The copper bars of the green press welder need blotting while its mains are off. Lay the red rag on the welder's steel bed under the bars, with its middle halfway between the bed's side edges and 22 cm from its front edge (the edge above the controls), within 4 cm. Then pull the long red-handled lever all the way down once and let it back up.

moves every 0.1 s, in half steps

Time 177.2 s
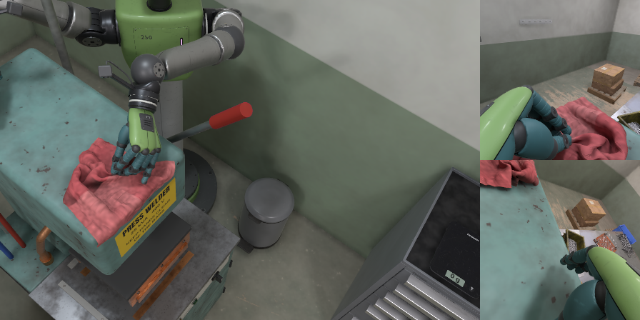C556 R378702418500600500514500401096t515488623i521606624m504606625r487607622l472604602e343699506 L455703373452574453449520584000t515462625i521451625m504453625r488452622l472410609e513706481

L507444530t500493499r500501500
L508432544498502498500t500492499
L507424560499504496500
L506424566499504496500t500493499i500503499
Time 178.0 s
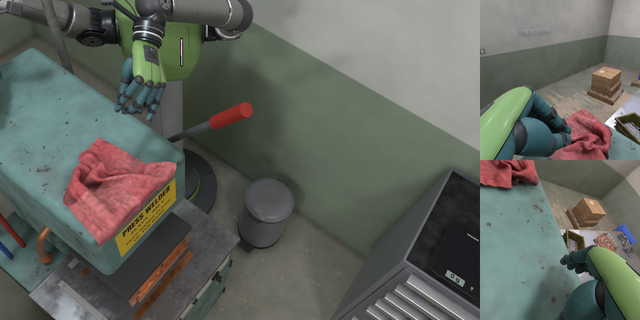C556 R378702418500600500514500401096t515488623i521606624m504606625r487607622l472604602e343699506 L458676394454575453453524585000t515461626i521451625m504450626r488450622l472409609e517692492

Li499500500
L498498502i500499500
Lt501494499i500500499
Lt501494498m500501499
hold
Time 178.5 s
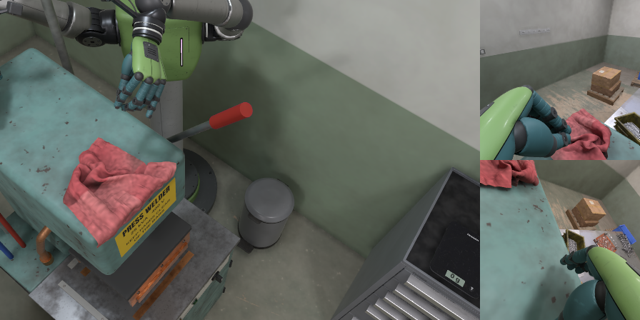C556 R379702418500600500514500401096t515488623i521606624m504606625r487607622l472604602e343699506 L457675395454575453453524585000t514460625i521451625m504450626r488450622l472409609e517691493

Lt501495499
Lt501495499
Lt501495498i500499500
hold
hold
hold
Lt501494498
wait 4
Lt500494498
Li501499500
hold
Lt501495498
Li500498500
hold
L500502498i500497500r500499500
L499508492t500505501i501488502m500490502r500495500
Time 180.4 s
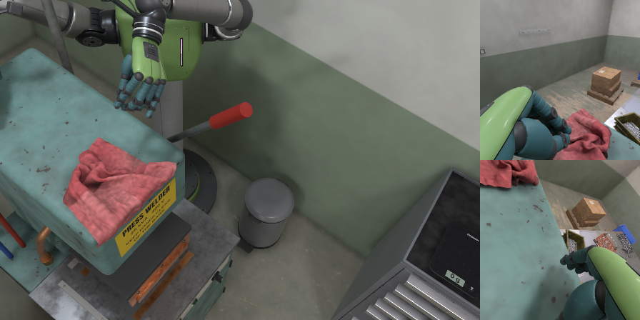C556 R378702418500600500514500401096t515488623i521606624m504606625r487607622l472604602e343699506 L457676395454575453453524585000t514460624i521451625m504450625r488449622l472409609e517692492

L497516485500502500500t500524502i503471503m499474503r498476502l500499500
L495522481502502500500t500536500i503462501m500467501r497466501l500498499
L495522481t500531499i499467498r499469499
L493522481m501485498r500483498
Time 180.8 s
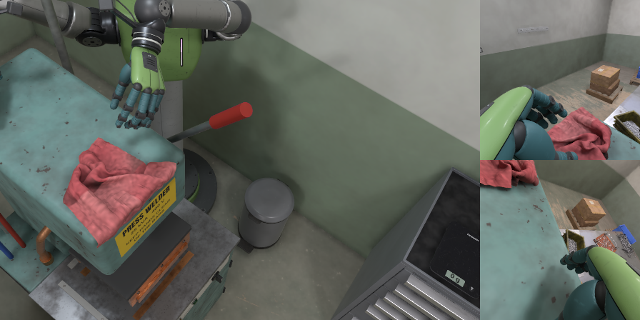C556 R379702418500600500514500401096t515488623i521606624m504606625r487607622l472604602e343699506 L456680391453576454454523586059t514491625i523416628m504419627r486418623l472410609e516694490

L495522481500502498500m500491499r501492498
L495522481t501502500m500494499r501496499
L496522479502500500500t501500500r501498500
L495522481502500500500
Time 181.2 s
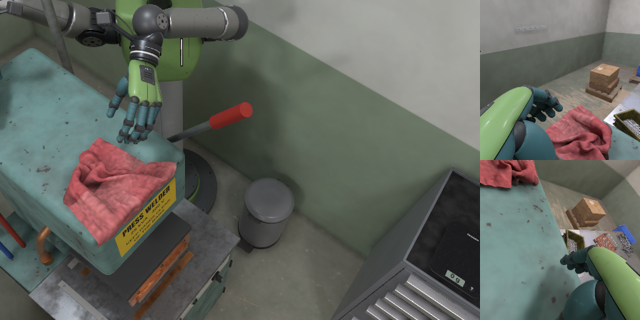C556 R379702418500600500514500401096t515488623i521606624m504606625r487607622l472604602e343699506 L455685387453576455454522586073t515498624i521409626m504410625r487409621l473411609e514696488

L495522481i500501500
L498522479502502500500t500499500
L496524479
L493522481
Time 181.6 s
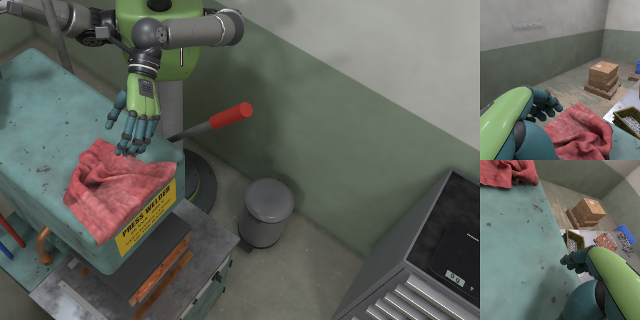C556 R379702418500600500514500401096t515488623i521606624m504606625r487607622l472604602e343699506 L454690382452577457455521587072t515497624i521410626m504410625r487409622l473411609e512700485

L493522482
L495522481502500500500
L496522479
L495522481502502500500
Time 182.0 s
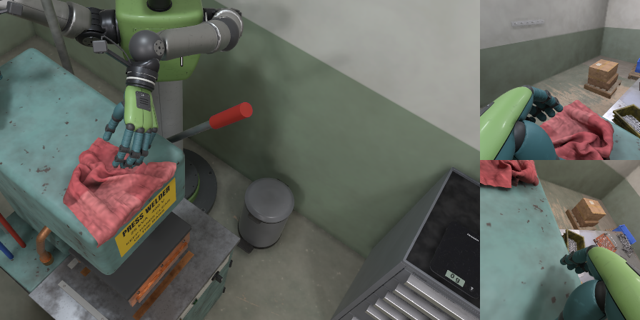C556 R379702418500600500514500401096t515488623i521606624m504606625r487607622l472604602e343699506 L453694378452577458456520587072t515497624i521410626m504410625r487409622l473411609e508703483

L495522481
L495520481
L495520483500500498500
L498512489
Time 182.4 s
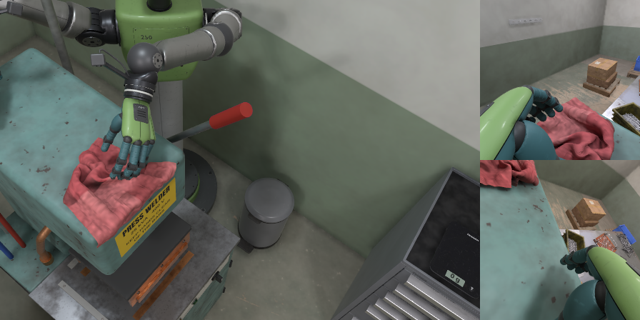C556 R378702418500600500514500401096t515488623i521606624m504606625r487607622l472604602e343699506 L452699374452578459456520588072t515497624i521410626m504410625r487409622l473411609e505706482

hold
hold
L500510500t500497500i500502500m500503500r500502500l500501500
L500522498t500495500i500504500m500505500r500505500l500503500
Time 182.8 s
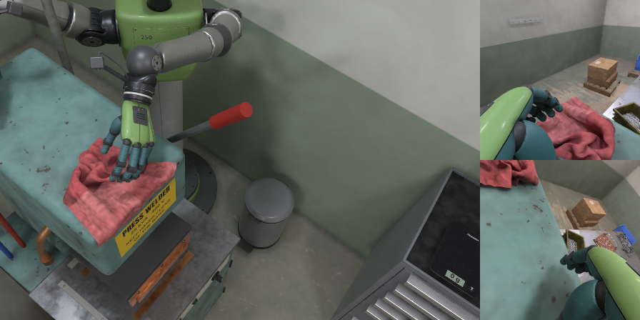C556 R378702418500600500514500401096t515488623i521606624m504606625r487607622l472604602e343699506 L452700374453578459456520588071t515496624i521410626m504410625r487409622l473412609e505706481

L499532496t500495500m500505500l499502500
L499534496t500495500i500504500m500505500r500505500l499499499
L497532495t500495500i500504500m500505500r500505500
L501526496t500495500i500504500m500505500r500505500l499497498
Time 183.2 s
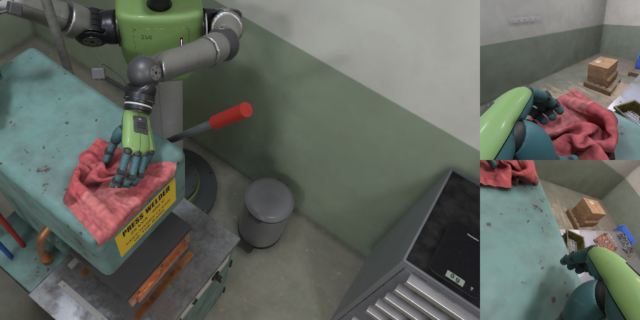C556 R378702418500600500514500401096t515488623i521606624m504606625r487607622l472604602e343699506 L452707373453578459456520588059t515490624i521415626m504417625r487416622l473417611e510708480

L500514498t500496500i500504500m500505500r500505500l499492498
Lt500496500i500505500m500505500r500505500
Lt500496500i500505500m500505500r500505500
Lt500496500i500505500m500505500r500505500
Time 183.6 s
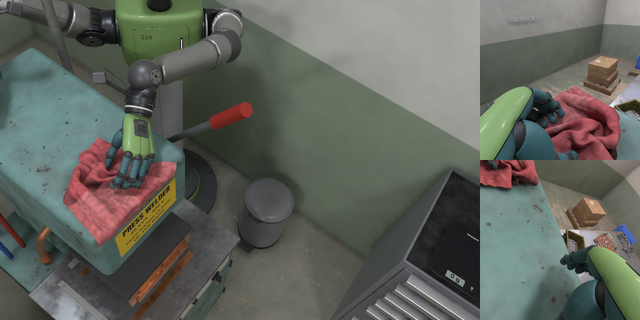C556 R378702418500600500514500401096t515488623i521606624m504606625r487607622l472604602e343699506 L452709373453578459456520588049t515486624i521420626m504422625r487421622l472410609e511708479

Lt500496500i500505500m500505500r500505500
Lt499496500i500506500m500505500r500505500
L498500500t499496500i500506500m500505500r500505500
Lt500496500i500506500m500505500r500506500
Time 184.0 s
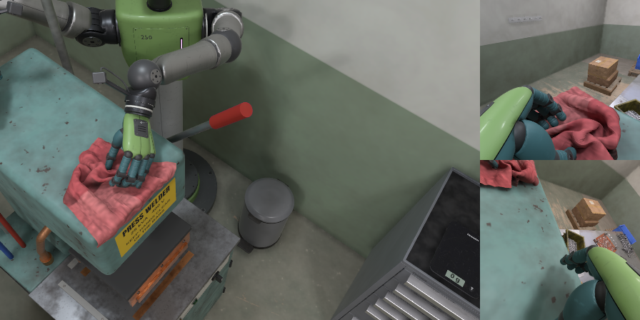C556 R379702418500600500514500401096t515488623i521606624m504606625r487607622l472604602e343699506 L452709373453578459456520588036t515480624i521428626m504429625r488427622l472409609e511708479

Lt500496500i500506500m500505500r500506500
Lt500496500i500506500m500505500r500506500
Lt500496500i500506500m500505500r500506500
Lt500496500i500506500m500505500r500506499
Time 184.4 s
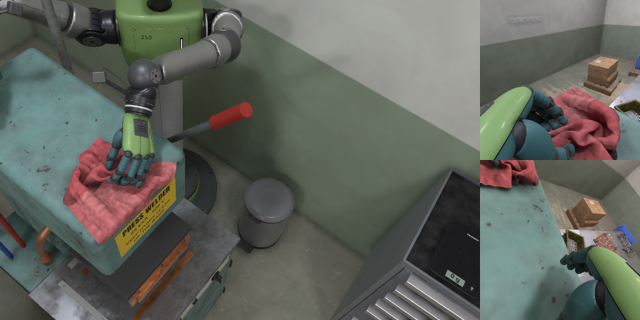C556 R379702418500600500514500401096t515488623i521606624m504606625r487607622l472604602e343699506 L452709373453578459456520588025t515476624i521436626m504436625r488432622l472409609e511708479

L500502500t500496500i500506500m500505500r500506499
Lt500496500i500506500m500505500r499506499
Lt500496500i500507500m500505500
Lt500496500i500507500m500505500r500505500
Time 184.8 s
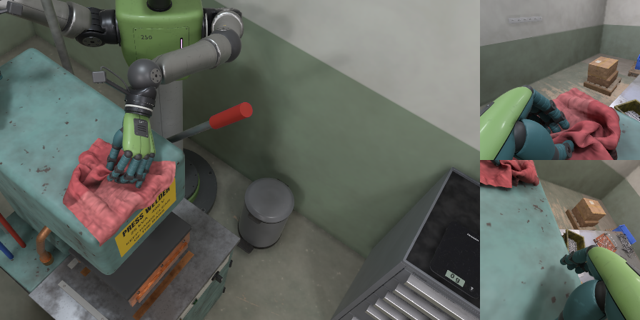C556 R378702418500600500514500401096t515488623i521606624m504606625r487607622l472604602e343699506 L452708373453578459456520588015t515472624i521442626m504441625r488437621l472409609e511708479

L498502500t500496500i500507499m500505500r500505500
Lt500496500i500507499m500505500r500505500
Lt500496500i500506499m500505500r500505500
Lt500495500m500505500r500506500
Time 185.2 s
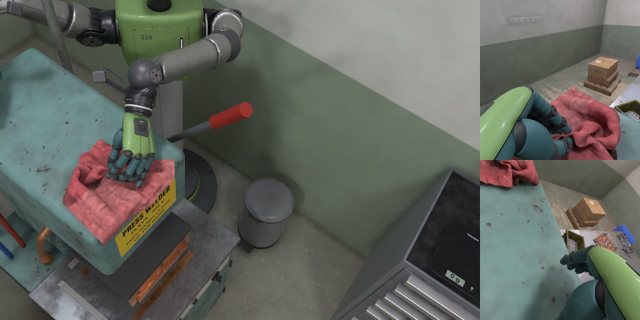C556 R379702418500600500514500401096t515488623i521606624m504606625r487607622l472604602e343699506 L452708373453578458456520588002t515467625i521451625m504448626r488441622l472409609e511708480

Lt500495500m500506500
Lt500493499r500506499
Lt501487496i499506498m500504498r500510499
L499500504t503472489i498514494m501508495l500501500
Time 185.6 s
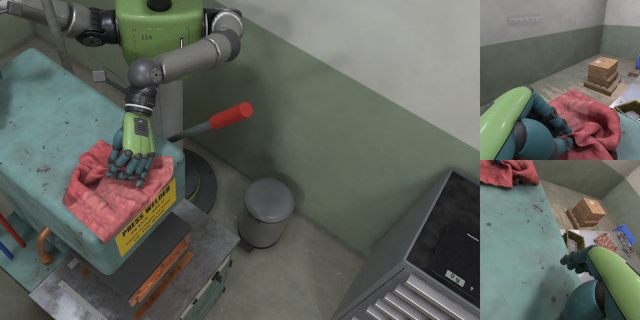C556 R379702418500600500514500401096t515488623i521606624m504606625r487607622l472604602e343699506 L452708373453578458456520588000t515467625i521451625m504451627r488446622l472409609e511708480

L501490508t505459479i497522489m501511493l500502501
L504474513t505458477i497524487m501512492l500502501
L509456520t505460479i497522488m500511493l500502501
L509444530500502500500t503467485i498518491m499509494l501501500
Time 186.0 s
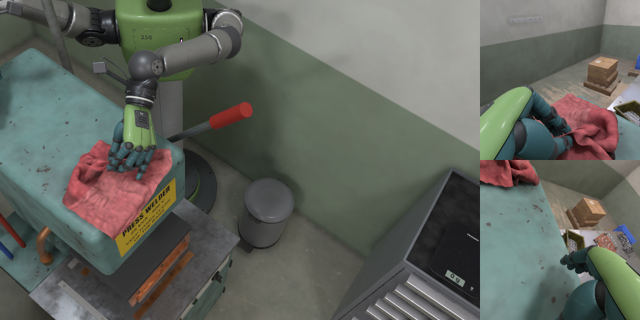C556 R378702418500600500514500401096t515488623i521606624m504606625r487607622l472604602e343699506 L453703376453578459456520588000t516465625i521450625m505451626r488453621l472412610e511706481

L509438540t502476490i498515493m500507496l501499500
L510432548498502498500t501479492i498514494m501507497l500498499
L511428553499502496500m502506497
L509432552499502496500l500499500
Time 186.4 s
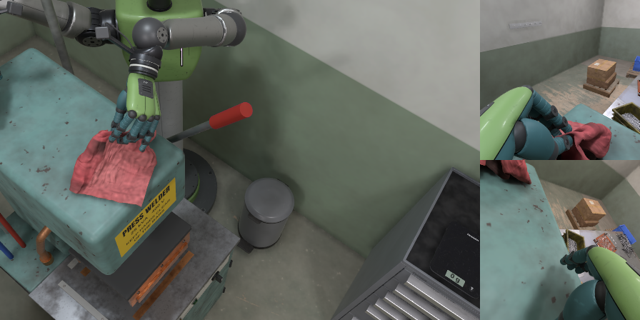C556 R379702418500600500514500401096t515488623i521606624m504606625r487607622l472604602e343699506 L455688386453578459458521588000t516465625i523450626m504451626r488453621l472411609e513698486

L508438548499504496500t501479492l500501500
L507450540
L505464527i496513495l500501500
L501478516l500501500
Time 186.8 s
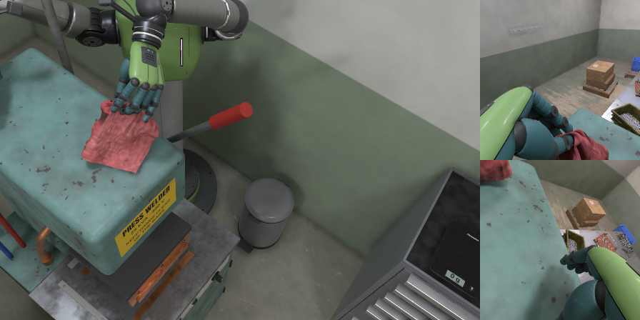C556 R379702418500600500514500401096t515488623i521606624m504606625r487607622l472604602e343699506 L456677394454579459460523589000t517465625i524451625m504451626r488453621l472412609e514693491

hold
hold
L500500500
hold
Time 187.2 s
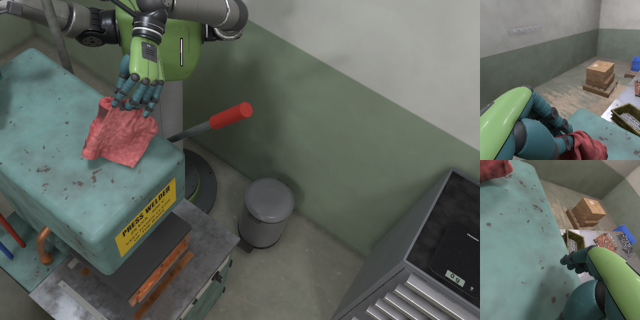C556 R379702418500600500514500401096t515488623i521606624m504606625r487607622l472604602e343699506 L456676395454579459460522589000t516465625i524452625m504451626r488453621l472413609e514692492

hold
hold
L510500514499504496500
L521502532498510489500
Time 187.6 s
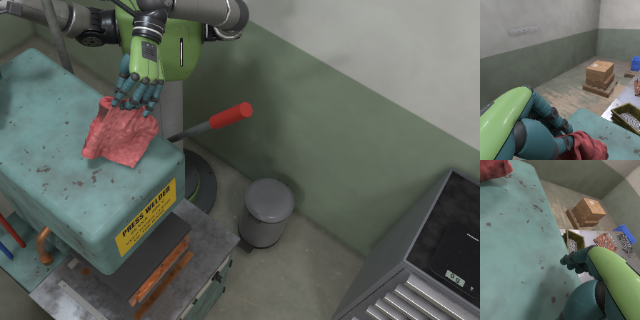C556 R378702418501600500514500401096t515488623i521606624m504606625r487607622l472604602e343699506 L457676396455579460461523589000t516465625i524452625m504451626r488453621l472413609e516692492

L535502553499516486500e581484523
L544504569497520483500
L552504583498522479500t501476491i496512495m500507496l500501500
L557504590498526477500t502472489i496514494m500508496
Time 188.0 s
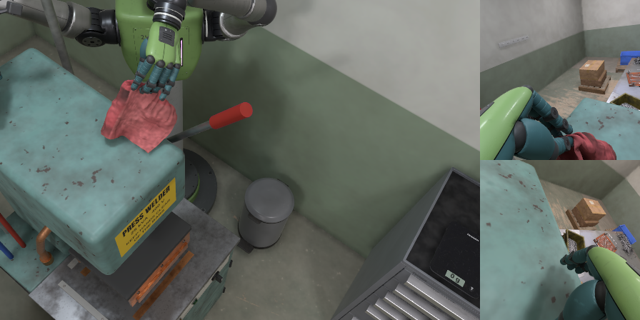C556 R378702418501600500514500401096t515488623i521606624m504606625r487607622l472604602e343699506 L465677408459583463475529592000t516465625i523452625m504451626r488453621l472414609e536689498

L557510592498528475500t502469486i496517492m501509495
L557518592496526475500t504466483i497520490m502510494l500501500
L554530583496526477500t505463481i499523489m502510494l500502500
L553546579496526479500t505460478i497525487m501512493
